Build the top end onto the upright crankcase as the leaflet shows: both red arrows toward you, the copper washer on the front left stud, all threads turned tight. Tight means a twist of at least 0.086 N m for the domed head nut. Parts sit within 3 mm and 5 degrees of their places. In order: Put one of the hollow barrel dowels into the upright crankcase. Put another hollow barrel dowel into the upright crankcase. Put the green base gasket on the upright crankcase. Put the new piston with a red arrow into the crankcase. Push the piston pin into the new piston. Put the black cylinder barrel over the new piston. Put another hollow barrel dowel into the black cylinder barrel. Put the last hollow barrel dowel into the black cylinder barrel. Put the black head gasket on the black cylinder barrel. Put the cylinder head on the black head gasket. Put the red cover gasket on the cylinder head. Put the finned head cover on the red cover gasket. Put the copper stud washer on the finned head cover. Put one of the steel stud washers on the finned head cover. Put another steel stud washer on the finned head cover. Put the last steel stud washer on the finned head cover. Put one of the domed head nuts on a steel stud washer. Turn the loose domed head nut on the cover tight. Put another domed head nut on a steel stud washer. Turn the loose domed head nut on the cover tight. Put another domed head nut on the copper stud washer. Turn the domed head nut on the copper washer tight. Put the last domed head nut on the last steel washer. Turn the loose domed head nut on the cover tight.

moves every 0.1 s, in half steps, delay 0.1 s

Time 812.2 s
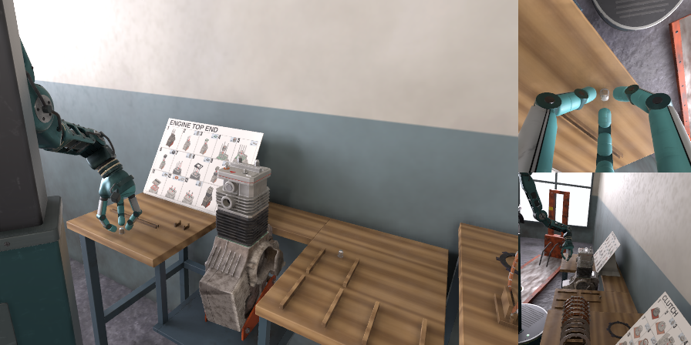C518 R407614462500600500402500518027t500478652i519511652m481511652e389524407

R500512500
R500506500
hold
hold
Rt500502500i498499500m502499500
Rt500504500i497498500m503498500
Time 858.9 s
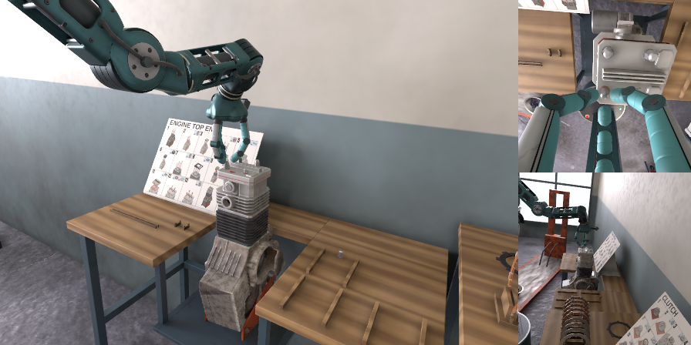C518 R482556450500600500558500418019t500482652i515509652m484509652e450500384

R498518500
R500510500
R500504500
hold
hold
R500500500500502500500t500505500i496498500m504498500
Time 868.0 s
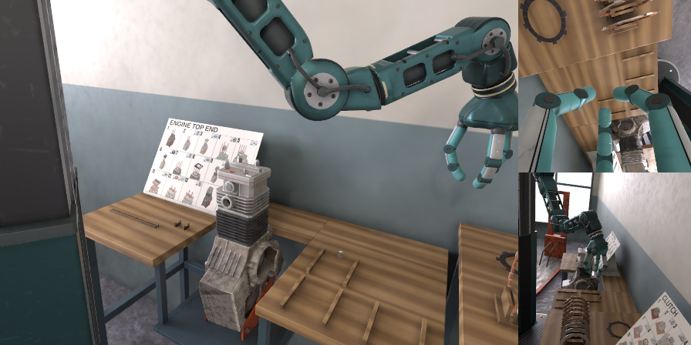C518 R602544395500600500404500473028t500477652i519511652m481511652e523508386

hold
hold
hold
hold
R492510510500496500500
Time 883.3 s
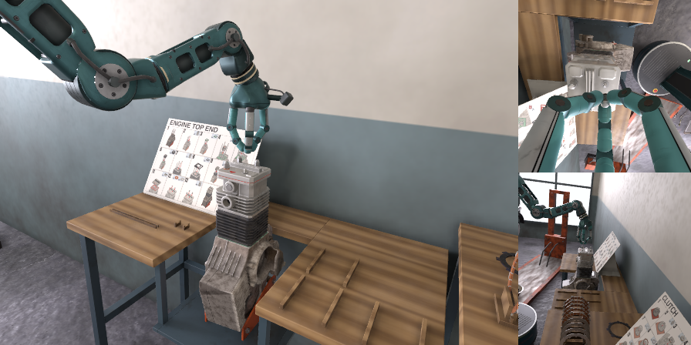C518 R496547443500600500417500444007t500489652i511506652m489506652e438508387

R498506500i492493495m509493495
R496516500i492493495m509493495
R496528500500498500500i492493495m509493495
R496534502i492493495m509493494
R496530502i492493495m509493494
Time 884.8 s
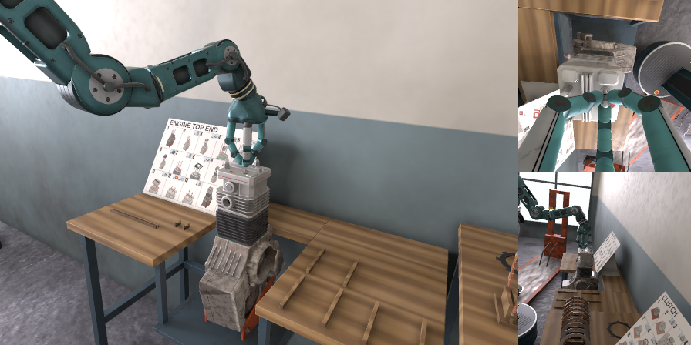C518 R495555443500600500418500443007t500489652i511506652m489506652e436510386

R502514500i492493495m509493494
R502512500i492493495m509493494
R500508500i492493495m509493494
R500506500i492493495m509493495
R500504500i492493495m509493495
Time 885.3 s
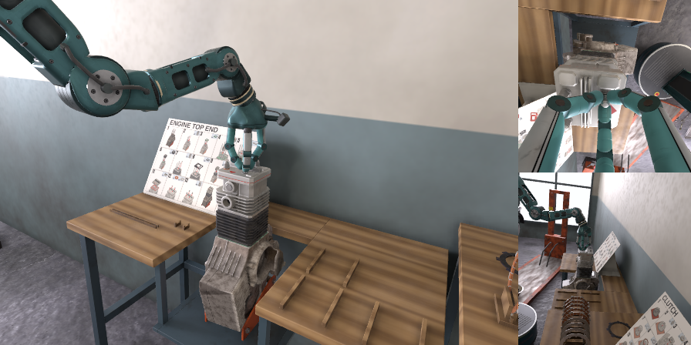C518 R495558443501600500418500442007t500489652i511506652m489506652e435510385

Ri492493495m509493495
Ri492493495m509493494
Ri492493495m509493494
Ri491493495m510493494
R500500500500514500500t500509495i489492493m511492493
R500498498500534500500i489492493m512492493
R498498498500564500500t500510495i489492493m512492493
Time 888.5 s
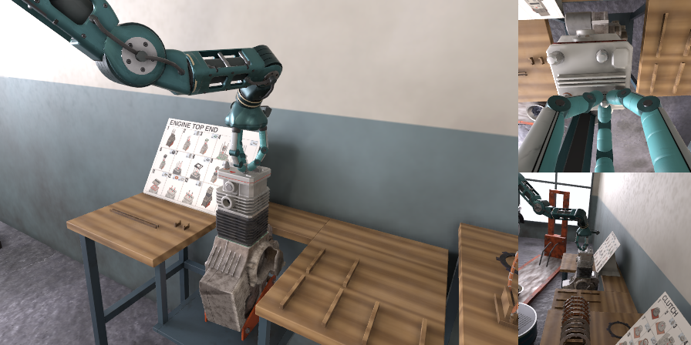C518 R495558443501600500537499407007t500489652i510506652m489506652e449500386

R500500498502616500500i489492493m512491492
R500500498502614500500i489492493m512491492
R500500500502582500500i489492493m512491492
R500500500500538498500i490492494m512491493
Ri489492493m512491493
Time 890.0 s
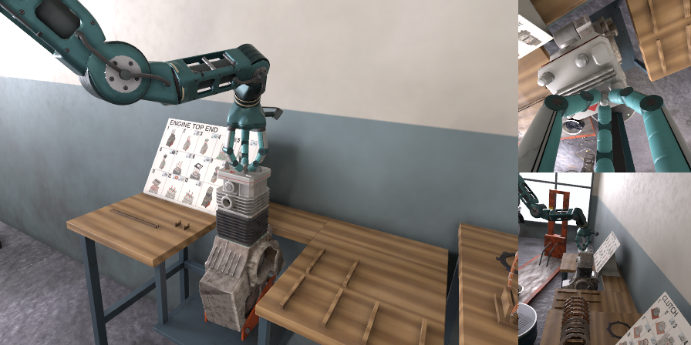C518 R495558443500600499517499402014t500485652i513508652m486508652e445505384

R500498500504384492500
R500498500506384486500t500499500
R498498498508386482500i501500500
R498498498506386480500
R498498498501386478500
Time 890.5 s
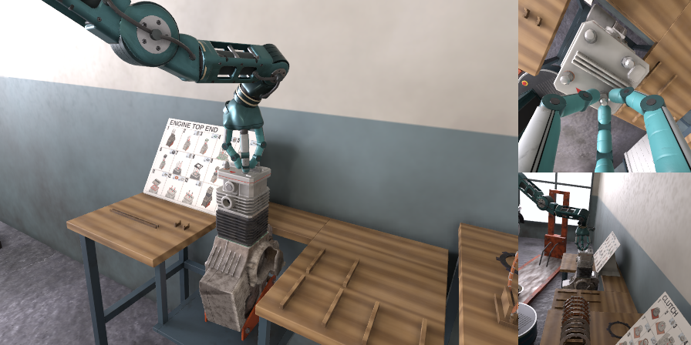C518 R495558443509599508593494465015t500484652i514508652m486508652e455491391

R498498500495384476500
R498498502491386476500t500499501
R498498502488386478500m499500500
R498498502484388480500
R498500500482388482500
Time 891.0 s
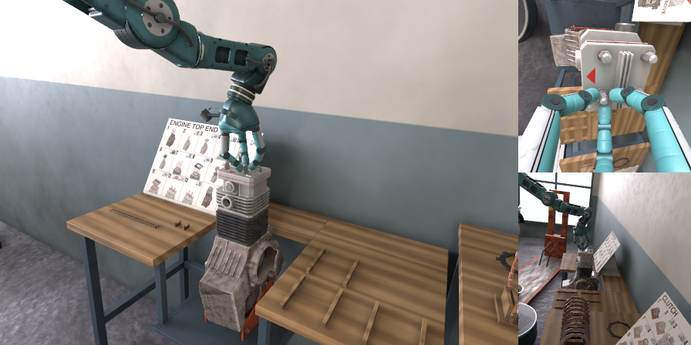C518 R495557443516597516576477561017t500483653i514508652m486508652e453484399

R498500500478388487500
R500502500476388491500
R502500502476386495500
R502502502476386499500
R502500502476386503500
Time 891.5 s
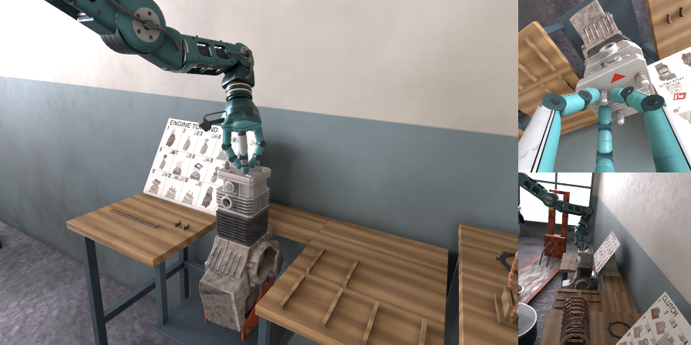C518 R495558443510599511485490598017t500483653i514508652m485508652e446486404

R500502502478384504500
R500502500484384504500
R500502498488384504500
R500502498492386502500
R500500498496386500500
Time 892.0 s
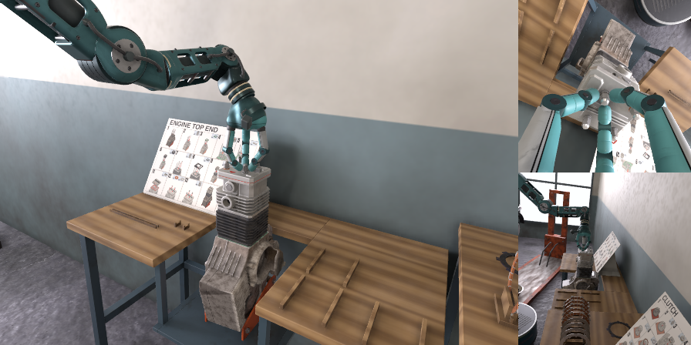C518 R495558443500600500407500537017t500483653i514508652m486508652e438499398

R500500498500418500500
R502500498500462498500
hold
hold
hold
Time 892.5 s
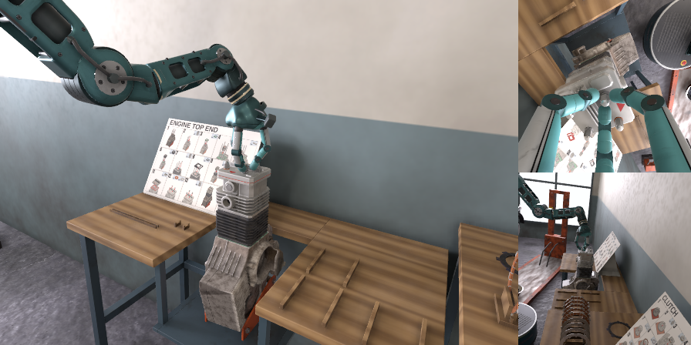C518 R495558443501600500400501491017t500483653i514508652m486508652e435507391

hold
hold
R498500498500500502500
hold
hold
R500500500500464500500t500502500m501500500
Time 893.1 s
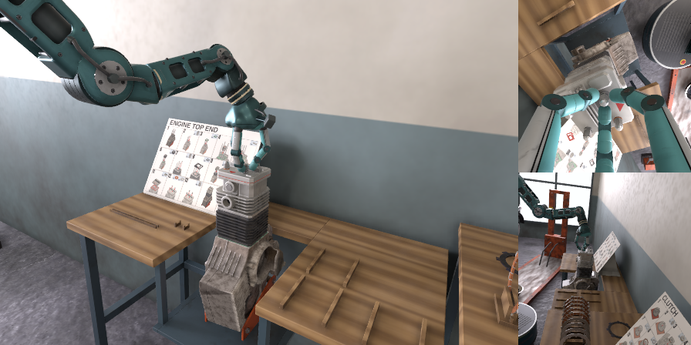C518 R495558443500600500400500491017t500483653i514508652m486508652e435507391

R500502500500430500500t500506500i496498500m504498500
R500502498500428500500
R500500498502446500500t500501499i496498500m504498500
R500502500502468500500t500503498i498499499m502499499
R500502500500490500500t500508496i494496496m507496496
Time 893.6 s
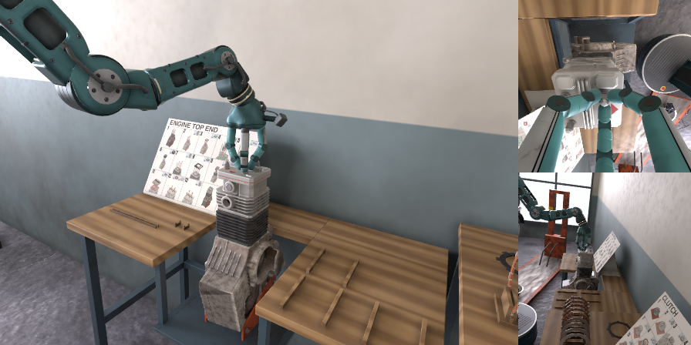C518 R494558443500600500414500449012t500486653i512507653m488507653e435510386

R498502500500540500500t500512494i489494493m512493492
R498502500500588500500t500513494i488493492m514492491
R498500500500614500500i489493493m513492492
R498500500500620500500m512493493
R498500500502620500500t500511495
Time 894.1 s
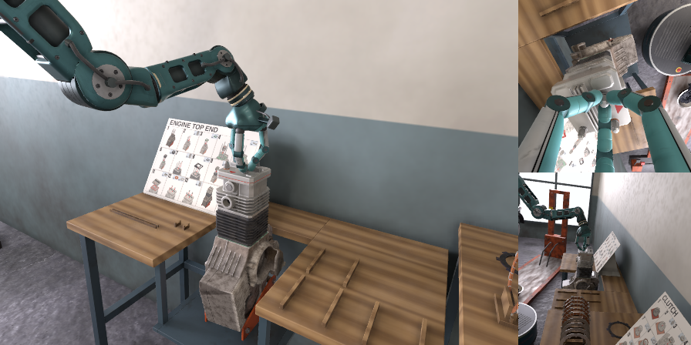C518 R494559443500600500400500490008t500488652i510506651m489506651e435507390

R498498500504620498500
R498498500508620496500
R498498498514620494500
R498498498520618494500
R498496498522618496500
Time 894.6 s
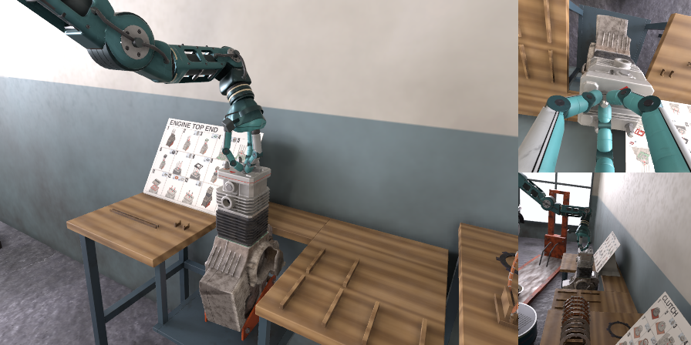C518 R494559443505600506444498583008t500488652i510506651m489506652e442492402

R498496498524616499500
R498498498524616505500i490494494m513492492
R500498500524616509500
R500496500522616513500
R500496500520616518500
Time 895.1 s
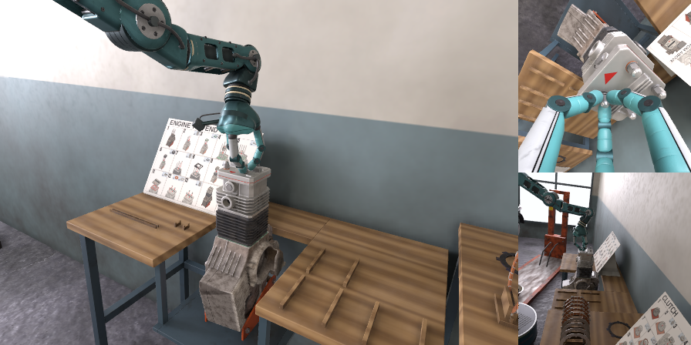C518 R494559443516598515543479588008t500488652i510506651m489506652e449485402

R502498500516616520500
R502498500512616522500
R502498500509616524500
R502498500505616524500
R504500500501618524500
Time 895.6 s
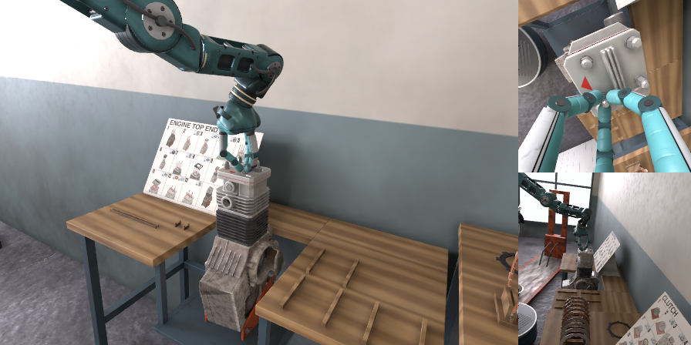C518 R494559443513598511599486504008t500489652i511506651m489506652e455486395

R502500500496618520500
R502500500494618518500
R502502500496618512500
R500502498498618506500
R498500498500620500500
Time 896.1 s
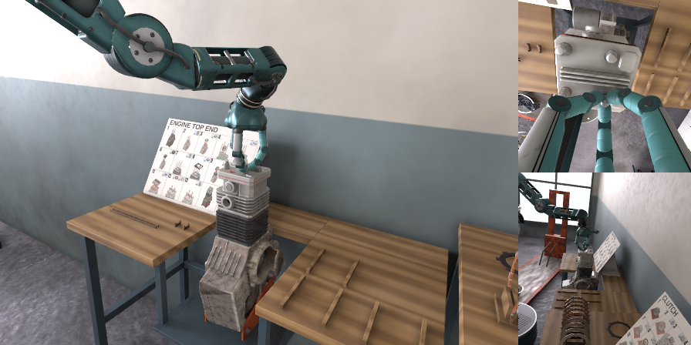C518 R495559443501600500553500415007t500489652i510506651m489506652e451497388

R498500498500620500500
R498502498500618498500
R498500498500610498500
R498500498502572496500
hold
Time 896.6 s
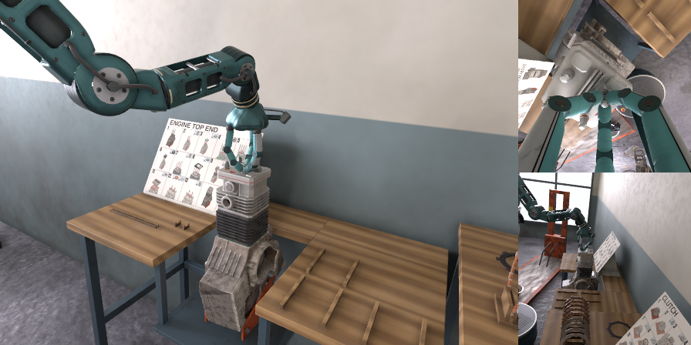C518 R495559443499600500454499411007t500488652i510506651m489506652e439510383

hold
R498500498498500500500
Rm512491492
Rm512491492
Rt500508496i492496496m509493494
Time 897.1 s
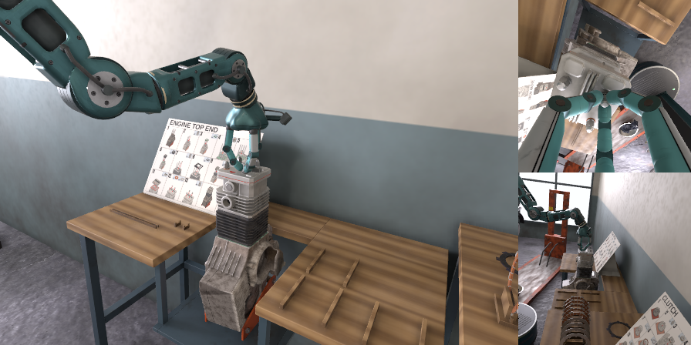C518 R495559443500600500443500418007t500489652i510506651m489506652e437511383

R498500498500498500500t500503499i497498499m503498499
R498498498500488500500t500499500i501500500m499500500
R498498498498450500500t500499500m499501500
R498498498498412500500t500499499i502501499m498501499
R502498500500390500500t500498500i502501500m498501500
R502498500500384500500t500498499
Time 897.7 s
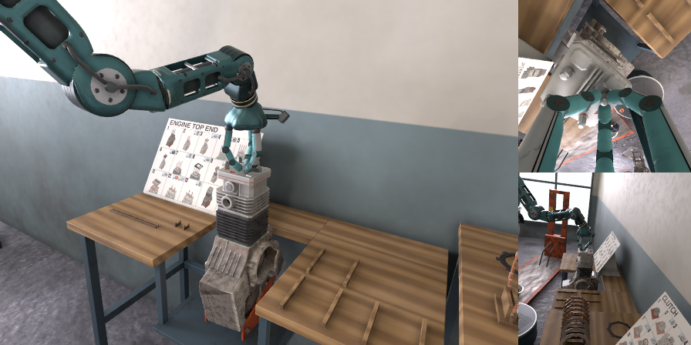C518 R494558443500600499472499404011t500486653i512507651m488507651e440509383

R502498500502384498500
R502498502502384496500
R500498500504384492500
R498498500508386486500
R498500498508386482500m499501501
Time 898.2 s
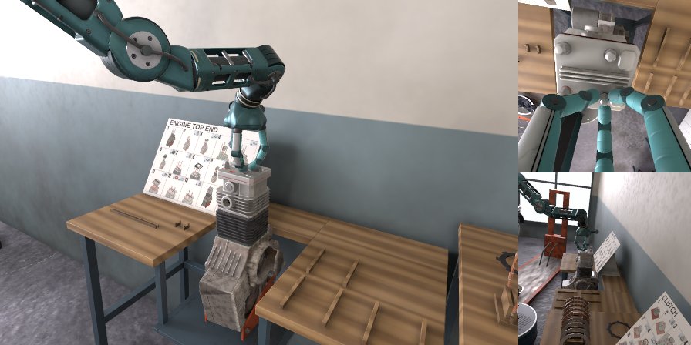C518 R494558443504600502569499428014t500484652i513508651m487507652e453495389

R498498498503384478500i500500501
R498496500499386476500
R498498500495386476500
R498498502492386478500t500499501
R498500500486388478500i501500500
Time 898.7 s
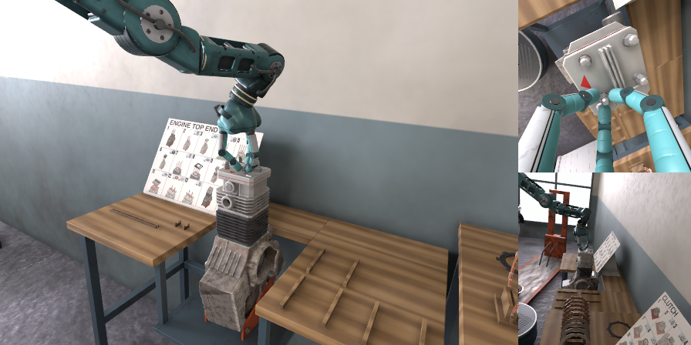C518 R494558443515598514596482521015t500484652i514508652m486508652e454486395

R498500500484388480500
R498500500480388482500
R500500502478386487500
R500500502476388491500
R502500502474388497500
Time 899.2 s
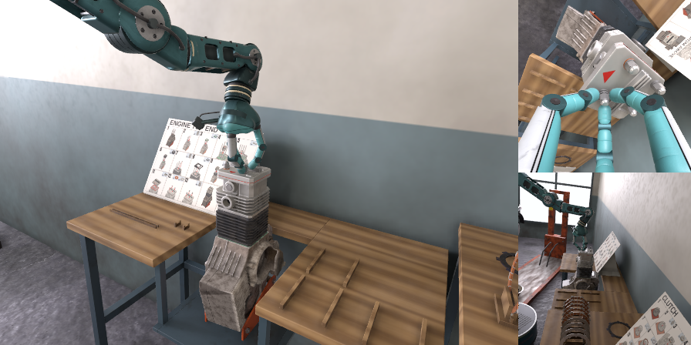C518 R494558443515598515529481594016t500483653i514508652m486508652e448486402

R502502502474386501500
R502502502478386503500
R500502500480386504500
R500502500484384504500m499501500
R500502500488384504500
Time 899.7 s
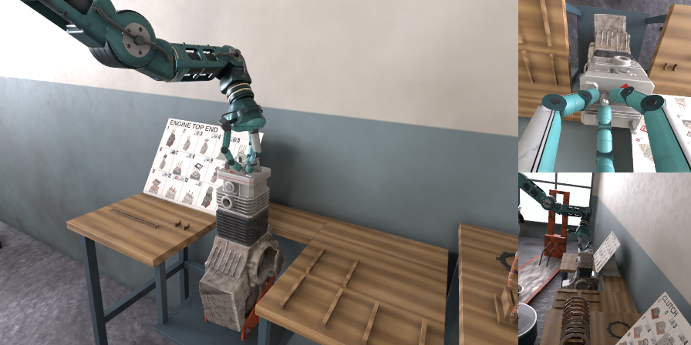C518 R494558443504600504434499575016t500483653i514508652m487508652e441494402

R500502498494384502500
R500500500498392500500
R500500498500432500500
R502500498500474500500
R500500500500496500500
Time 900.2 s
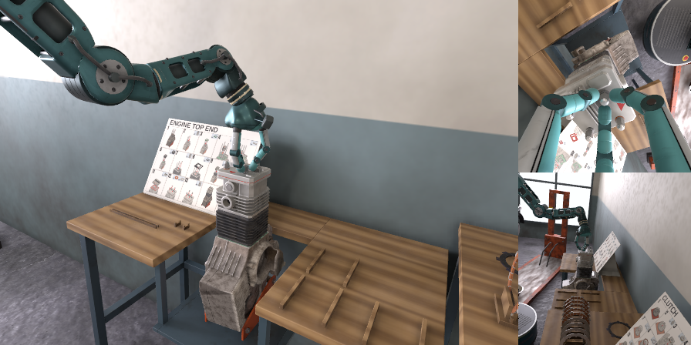C518 R494558443501600500400501493017t500483653i514508652m486508652e435507391

hold
R498500500500494500500t500504500i498499500m502499501
R500500498500464500500t500506499i496498500m504498500
R500502498500434500500t500506500i496498500
R500502498500432500500t500501500i495497500m505497500
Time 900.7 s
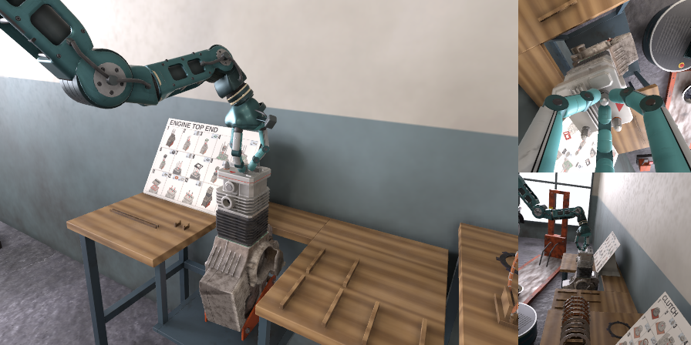C518 R494558443501600500402501481013t500486653i513507653m487508653e435508389

R500502498500448500500t500502499i498499499m501499499
R500502500500468500500t500506496i494496496m506496496
R500504500500490500500t500511495i489494493m511493493
R498504500500540502500t500509496i491495495m510494495
R498502500500588502500
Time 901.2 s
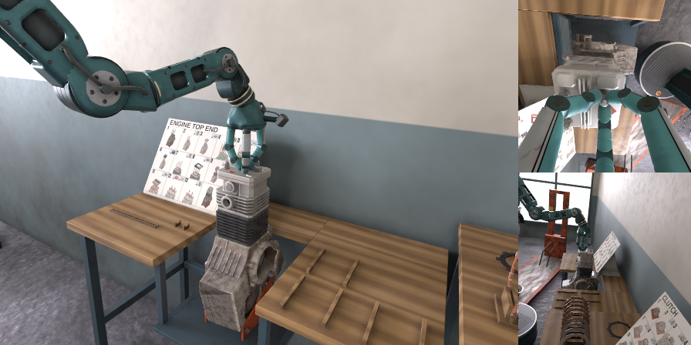C518 R495559443501600500417501445008t500487652i510506652m489506652e435511385

R498502500500612500500i491495495m509495495
R498502500500618500500t500510495i490494494m510494494
R498502500502620498500t500511495i489493494m512493493
R498502500504620498500t500511494i488493493
R498500498508620496500
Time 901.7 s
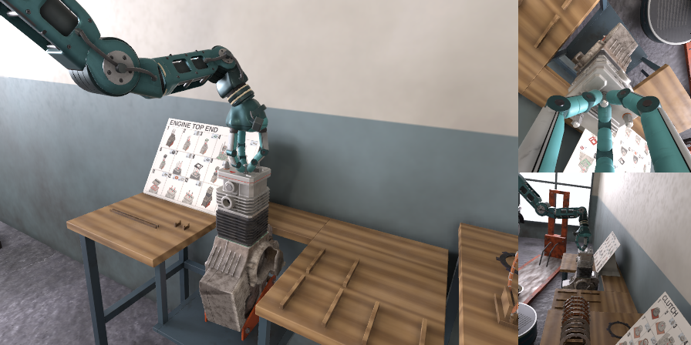C518 R494559443500600501406500533007t500488652i510506652m490506652e437502396

R498500498514618494500m512492492
R498500498520618494500
R498498498522618496500
R498498498524616501500
R498498498524616505500
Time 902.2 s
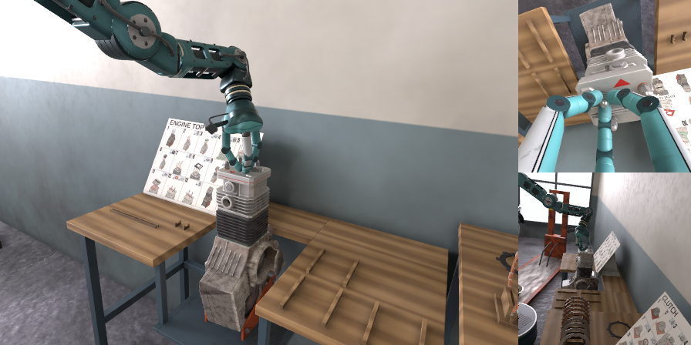C518 R494559443511599511483491598007t500488652i510506652m489506652e444488404

R498498498524616509500t500509496i490494494m512492493
R500498498522614513500t500510495i489493493m513491491
R500498498520614518500m513491491
R500498500516616520500m513491492
R500498500512616522500t500509496i487492492m513491492
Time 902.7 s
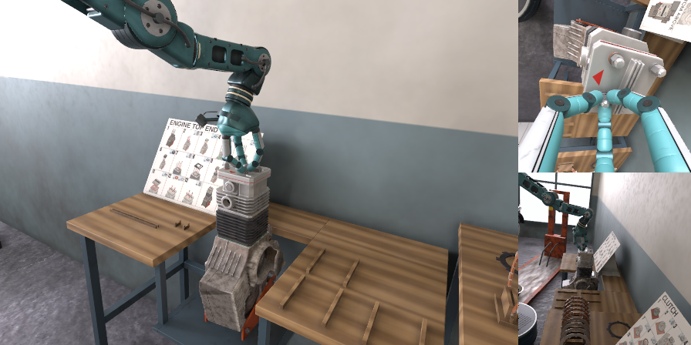C518 R494559443516597515576478561007t500489651i510506652m489506652e452484399

R502498500509616524500
R502500500505616524500
R502500502501618524500
R502500502496618520500
R502502500494618518500
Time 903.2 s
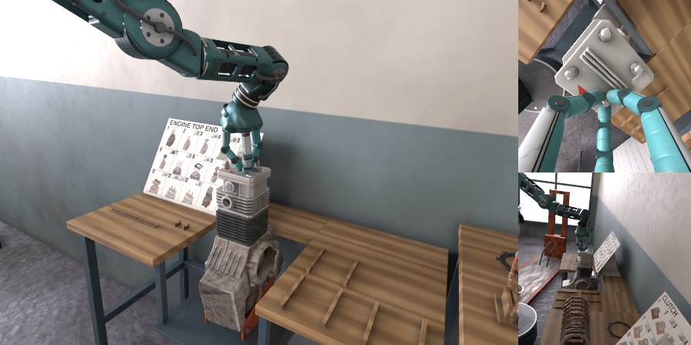C518 R494559443508599506593495463007t500489652i511506652m490506652e455489392

R502502500496618512500
R500502500498618506500m512493493
R498502498500618500500
R498502498500620498500
R498502498500618498500
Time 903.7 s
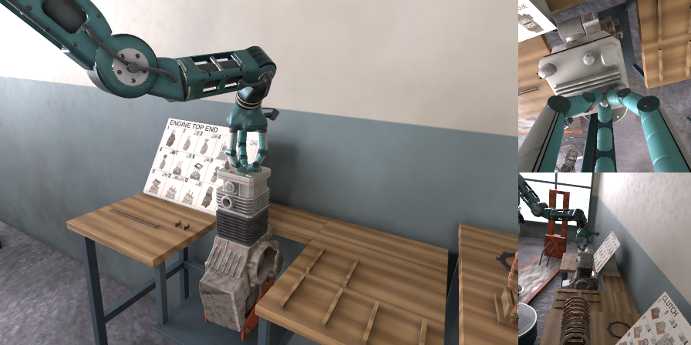C518 R494559443500600499513499401007t500488652i510506652m490506652e446504384

R498502500500610496500
R500500500502572496500
hold
hold
R500500500498500498500t500507497i491495496m507495496
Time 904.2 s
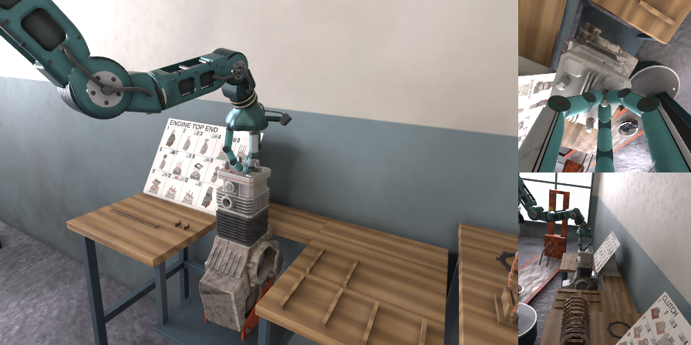C518 R494559443500600501443501418007t500488652i510506652m490506652e437511383

Rm507495496
Ri491494495m507495496
Rt500505497i493496496m506496497
R500500498500498500500t500502499i498498499m502499499
R500500498500490500500t500499500i501500500m499500500
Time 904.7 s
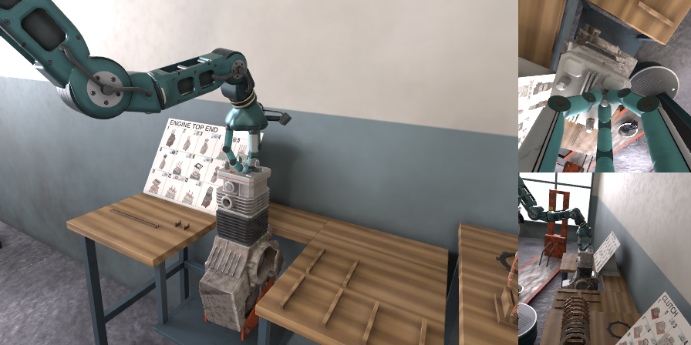C518 R494559443501600500443500418005t500489652i510506652m491505651e437511383

R500498498500452500500i502501500m498501500
R498498498498410500500t500497500i503501500m498501500
R500498500500388500500t500497500i503502500m497502500
R502498502500384500500
R504498502502384498500t500499500
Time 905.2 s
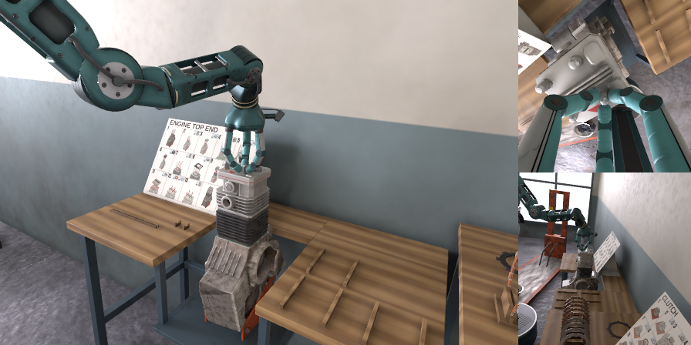C518 R494559443501600499503499400014t500484653i513508652m488507652e442507383

R502498502502384496500
R500498500504386492500
R500498498506386486500m499500501
R498498498506384482500
R498498498503384478500
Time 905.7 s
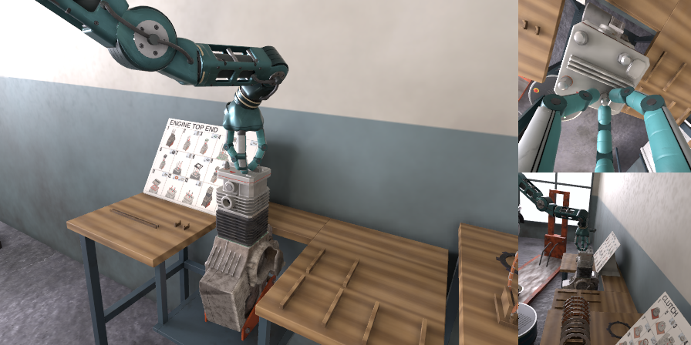C518 R494559443507600505587496452016t500483653i514508652m486508652e454492390

R498496500501386478500
R498498500495388476500
R498498502491386476500
R498500502488386478500
R498500502484388482500
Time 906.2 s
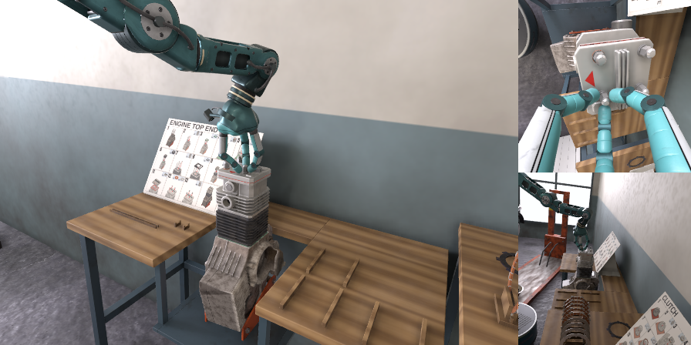C518 R494558443516597516584478549016t500483653i514508652m486508653e453486397

R498500500480388484500
R500500500478386487500
R500500500476386491500
R502500502474386495500
R502502502474386499500
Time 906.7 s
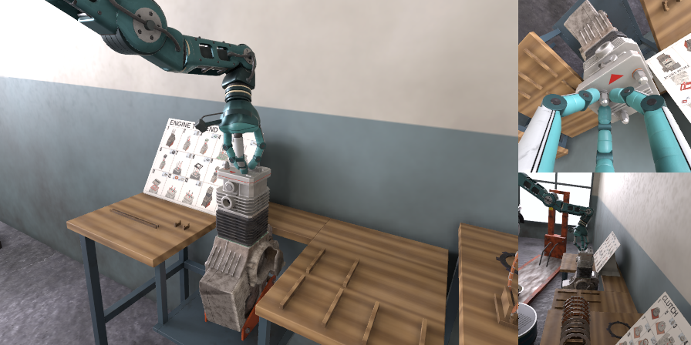C518 R494558443512599513499487599016t500483653i514508652m486508653e446486403

R500502502478386503500
R500502502480386506500
R500502502484386506500
R498504500488384504500
R498506500494384502500
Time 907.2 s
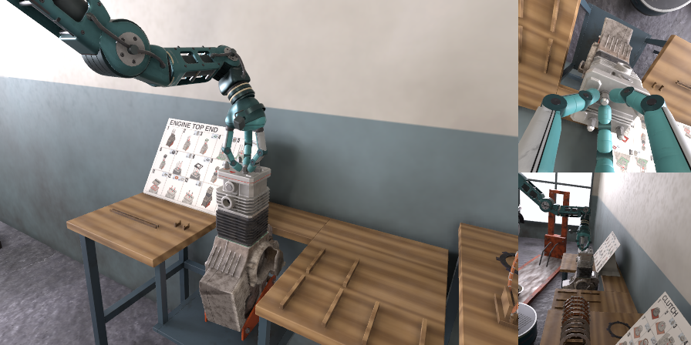C518 R494558443501600501414500551015t500483653i514508652m487508652e439496400

R500502498498392500500
R502498498500430498500
hold
hold
hold
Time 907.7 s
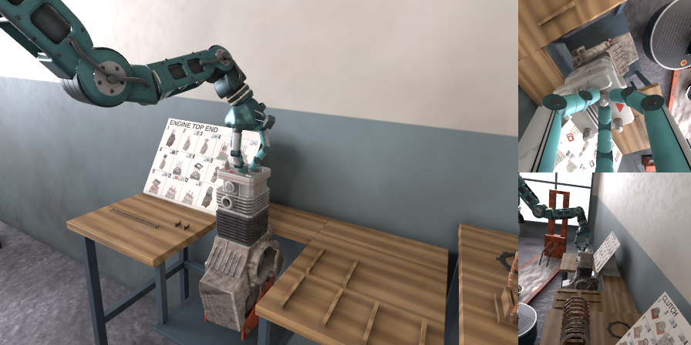C518 R495558443501600500400501491016t500483653i514508652m486508652e435507391

hold
hold
R498502498500462502500t500505500i496498500m504497500
R498502498500428502500
R500502498500428500500t500501500i496498500m505497500
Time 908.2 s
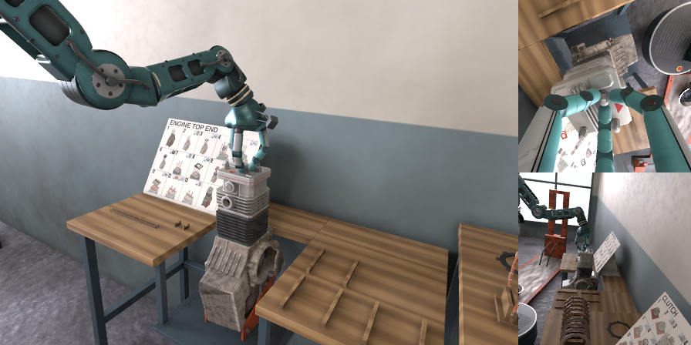C518 R494559443500600500403500474013t500485653i513507652m488507653e435508390

R500502500500448500500i498499500m501500500
R500502500500468500500t500507497i495497497m506496496
R500502500502490500500t500511495i490494494m511494493
R500502500500540500500t500510496
R500500500500588502500
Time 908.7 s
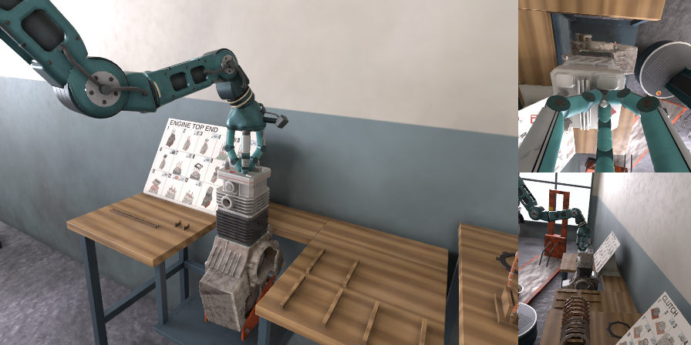C518 R494559443501600500415501447007t500487652i510506652m490506652e435511385

R500500500500614500500
R500500500500618498500t500511495i490494494m511494494
R498500500502620498500i489494493m513493492
R498500500504618498500t500512494i488493493m514492492
R498500498510618496500
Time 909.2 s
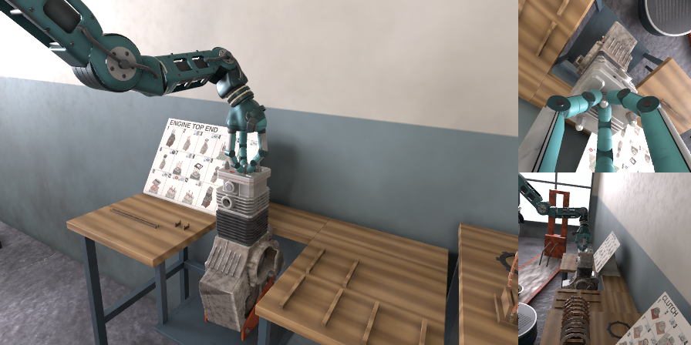C518 R494559443501600501410500544007t500487653i510506652m490506652e437502396

R498498498516618494500
R498498496520618494500m511494493
R498498496524616495500i490495494
R498498496524616499500i490495494m513493492
R498496496524616505500i490495494
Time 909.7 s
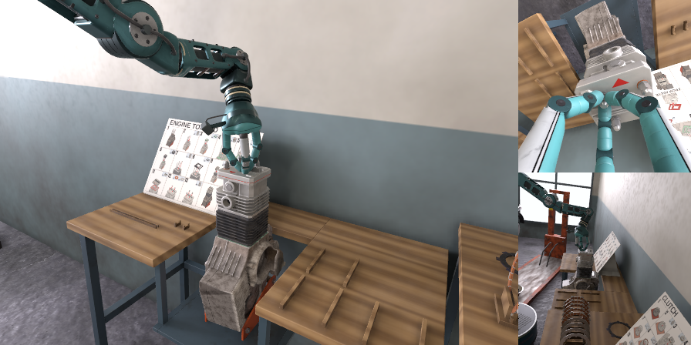C518 R494559443512599512493489599002t500490651i508504651m491505652e444488404

R500496498524616509500i490495494
R500496498522616513500i490495494m514493492
R500498498520616518500t500507497i489495494m514492491
R500498498518616520500i488495493m514493491
R500498498512614522500t500506497i487495493m514493492
